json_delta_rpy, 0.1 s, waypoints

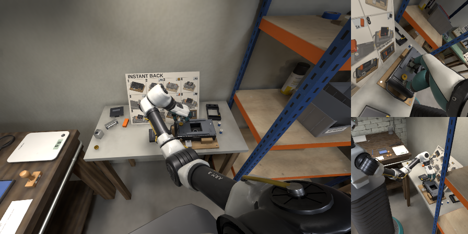R 531 -294 963, 0 0 -100, -25 -97 0, 28, tips 15 25 125, 24 68 125, 7 69 125, -10 40 66, -21 39 60. Base. Head -26 46. Camera 66 -38 1537, 63 -30 -72, -44 -90 0

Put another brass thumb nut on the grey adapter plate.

{"arm": {"position": {"x": 0.1, "y": -0.6, "z": 7.2}, "rotation": {"roll": 0.1, "pitch": 0.0, "yaw": 5.0}, "grip": 0.30, "thumb": {"thumb_x": -0.7, "thumb_y": -0.7, "thumb_z": 0.0}, "index": {"index_x": 0.0, "index_y": 0.1, "index_z": 0.0}, "middle": {"middle_x": 0.0, "middle_y": -0.2, "middle_z": -0.1}, "ring": {"ring_x": -0.1, "ring_y": 0.0, "ring_z": -0.1}, "little": {"little_x": 0.4, "little_y": 0.0, "little_z": 0.2}}, "base": {"forward": 0.1, "left": 0.0, "turn_left": 0.0}, "head": {"pan": 0.3, "tilt": 0.0}}
